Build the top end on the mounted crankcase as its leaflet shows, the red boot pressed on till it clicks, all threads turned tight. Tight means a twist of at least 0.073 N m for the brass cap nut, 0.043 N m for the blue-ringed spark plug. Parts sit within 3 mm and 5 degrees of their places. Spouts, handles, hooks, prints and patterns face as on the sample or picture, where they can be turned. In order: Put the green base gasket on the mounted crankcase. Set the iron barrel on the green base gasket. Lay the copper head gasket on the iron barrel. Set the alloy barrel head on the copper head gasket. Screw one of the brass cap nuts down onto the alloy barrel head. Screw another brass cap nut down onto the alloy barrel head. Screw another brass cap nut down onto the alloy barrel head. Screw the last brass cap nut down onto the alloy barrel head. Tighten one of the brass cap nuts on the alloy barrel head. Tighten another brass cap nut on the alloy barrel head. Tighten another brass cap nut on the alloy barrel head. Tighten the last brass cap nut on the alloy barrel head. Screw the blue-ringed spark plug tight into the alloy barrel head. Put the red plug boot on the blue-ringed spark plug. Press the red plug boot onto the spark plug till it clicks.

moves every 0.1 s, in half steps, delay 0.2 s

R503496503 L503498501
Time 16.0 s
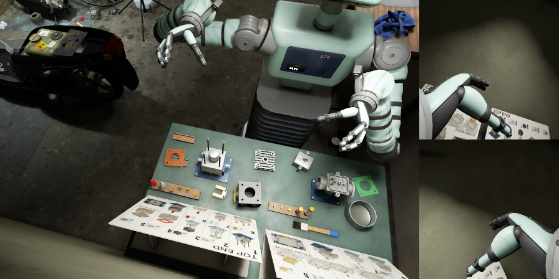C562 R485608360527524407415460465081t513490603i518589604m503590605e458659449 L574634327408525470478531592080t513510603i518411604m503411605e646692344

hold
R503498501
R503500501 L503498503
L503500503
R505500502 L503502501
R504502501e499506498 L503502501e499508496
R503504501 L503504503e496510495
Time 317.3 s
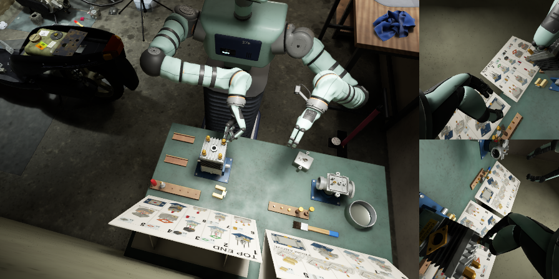C562 R513691352437554444566500425000t516536602i514546605m506537553e453652404 L567681345478590463546543578037t512486605i517436605m504436606e640698402

Rt499515493i503482490m500499502
Rt497495501i500501499m500499506
Rt496487503i498510501m500498506
Rt496485502i498512501m500500507
Rt495485502i498511501
Rt498493500i500504500
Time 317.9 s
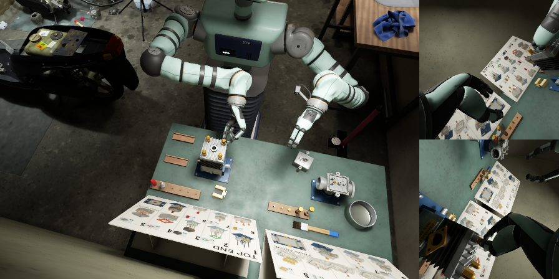C562 R513691352437554444566500425000t516533603i514548604m506536558e453652404 L567681345478590463546543578037t512486605i517436605m504436606e640698402

Rt500499500
R499498504t501502500i500499500
hold
hold
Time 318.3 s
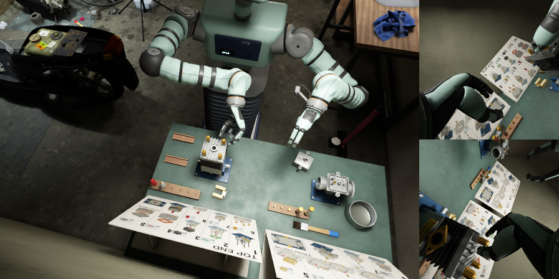C562 R512691352437554444567500425014t512520604i513558605m506536562e452652404 L566681345478590463546543578037t512486605i517436605m504436606e640698402

hold
R496472499
R490450495500496500500
R477446489500486500500
R464454481500474500500
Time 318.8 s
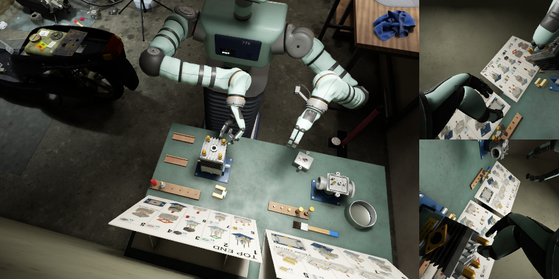C562 R512689351437554444567500425013t513522604i513557605m506536562e452651404 L567681345478590463546543578037t512486605i517436605m504436606e640698402

R450472473500468500500
R440492468499468498500
R436508469499468498500
R439522477500470500500
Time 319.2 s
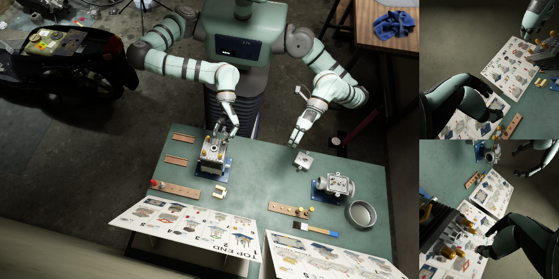C562 R505680347447554434578501438013t513522604i513557605m506536562e439650410 L567681345478590463546543578037t512486605i517436605m504436606e640698402

R459534487498478501500
R482542496498486501500
R494534500
R499520503
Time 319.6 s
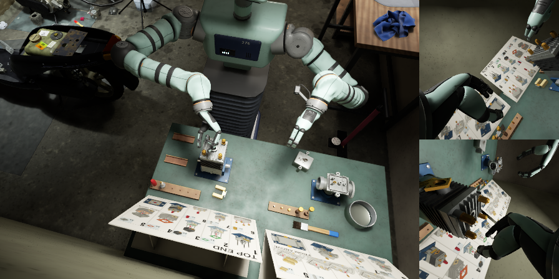C562 R494685341463554425590500456013t513522604i513557605m506536562e425657417 L566681345478590463546543578037t512486605i517436605m504436606e640698402

R501508502
R499502503
hold
hold
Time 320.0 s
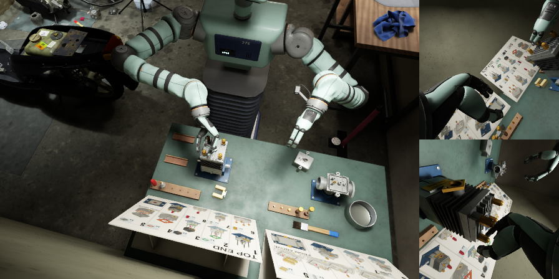C562 R493691340465554424591500458013t513522604i513557605m506536562e423661418 L567681345478590463546543578037t512486605i517436605m504436606e640698402

hold
R502498506500496500500
R505498509499492498500t500502500i500498500
Rt500505500i500496500
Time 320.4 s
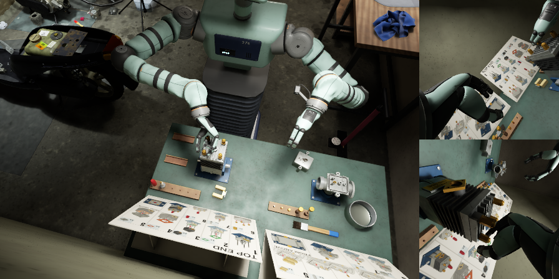C562 R493691340465554424591500458013t513522604i513557605m506536562e423661418 L566681345478590463546543578037t512486605i517436605m504436606e640698402

hold
Rt500504500i500496500
Rt499504500i500496500
Rt500504500i501496500
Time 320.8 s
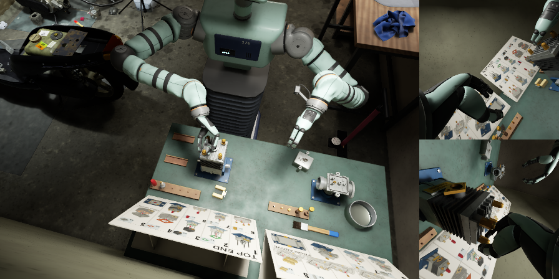C562 R494692341468554422592499461007t513526604i513554605m506536562e422661418 L566681345478590463546543578037t512486605i517436605m504436606e640698402

Rt500504500i501496500
Rt500501500i500499500
Rt501515494i502485494m500500499
Rt504529485i506472485m500500497
Rt506538476i509465475
Ri508465476m500500497
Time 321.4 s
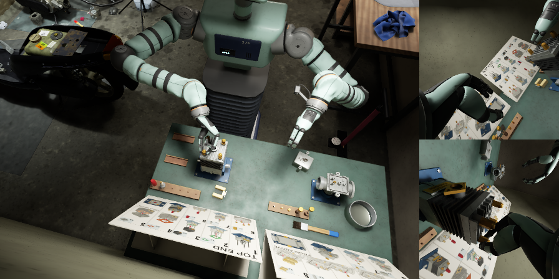C562 R494692341468554422592499461000t513530604i513549605m506536562e422661418 L566681345478590463546543578037t512486605i517436605m504436606e640698402

Rm500500497
hold
Rm500500497
R501496504500502500500
R503498503503514501500
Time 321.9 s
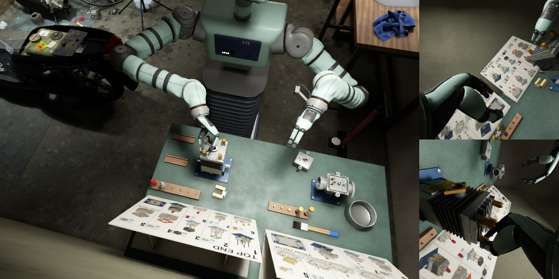C562 R494692341468554422592499461000t513531604i513549605m506537557e422661418 L566681345478590463546543578037t512486605i517436605m504436606e640698402

R505498502501528502500m500500498
R504498501500534500500e539496472
R504496501500536500500
R504496501500536500500m500501498
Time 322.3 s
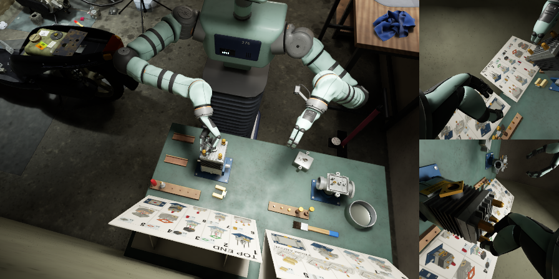C562 R494692341457554428586500449000t512531604i514548605m506537555e426661416 L566681345478590463546543578037t512486605i517436605m504436606e640698402

R504496501500536500500
R504496501500536500500
R504496501500536500500
R502496499500536500500
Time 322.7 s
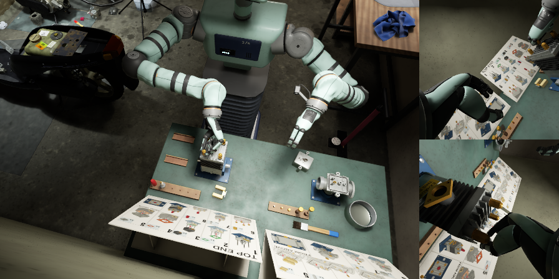C562 R494692341440555442570500428000t512531604i514548604m506538553e434660410 L566681345478590463546543578037t512486605i517436605m504436606e640698402

R502496499499536503500
R502496499499536503500
R502496499500536500500t508538476i507467478
R502496499500536500500
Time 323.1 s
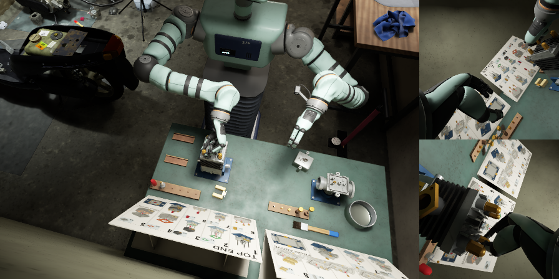C562 R495692340427554459548500413000t511530604i514547604m506538553e445660405 L567681345478590463546543578037t512486605i517436605m504436606e640698402

R503496501500534500500
R503496501501520502500
R501496504
R500496506500502500500
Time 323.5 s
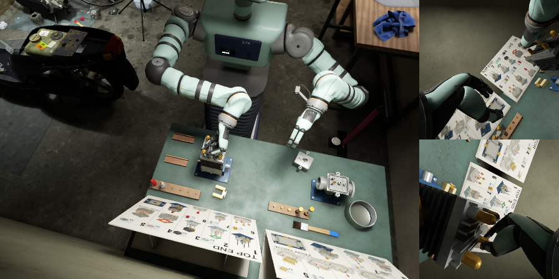C562 R495692340419555478526500403000t510529604i514547604m506538553e455660402 L567681345478590463546543578037t512486605i517436605m504436606e640698402

R499496504
Rt508531485i505475486
Rt502512497i501491497
Rt500499500i500501500
hold
Rt500499499i500502500
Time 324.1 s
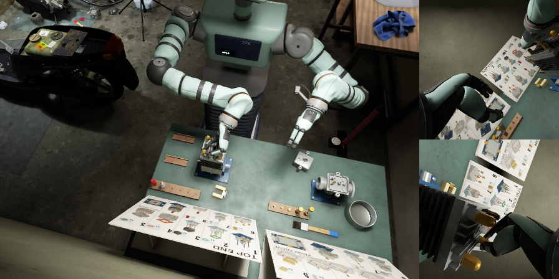C562 R495692340419554479525500403002t510528605i514547604m506538553e457660402 L567681345478590463546543578037t512486605i517436605m504436606e640698402

Rt500499499i500502500
Rt501494499i500506500m500500501
Rt502493500i499508501m500499505
Rt502496501i499507501m500498506
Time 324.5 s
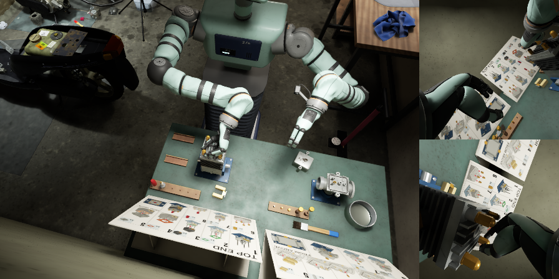C562 R495692340419554479525500403006t510526604i514550604m506538553e457660402 L567681345478590463546543578037t512486605i517436605m504436606e640698402

Ri499503501m499499506
Rt501501500i500499500m499500505
hold
Ri500499500m500500502
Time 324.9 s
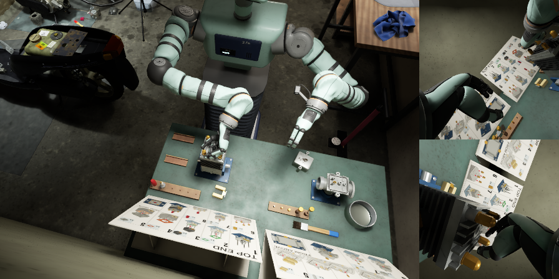C562 R495692340419554479525500403014t512521605i513558605m506536558e457660402 L567681345478590463546543578037t512486605i517436605m504436606e640698402

Rm500500502
hold
R499496504500498500500
R498496505500484500500e480496505
R496496506500470500500
